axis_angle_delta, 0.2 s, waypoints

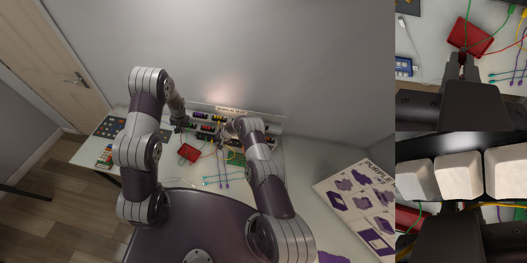R 549 -4 39, 6 24 -97, 0 -97 -24, 15. L 479 215 230, 8 0 -100, -1 -100 0, 11. Base. Camera 15 17 904, 57 13 -81, 22 -98 0

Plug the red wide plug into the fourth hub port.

right position: 0.4 -0.1 0.0; rotation: -0.13 -0.41 -0.91 0.1; gripper: 0.0
left position: 0.0 0.0 0.0; gripper: 0.0
base: 0.0 0.0 0.0
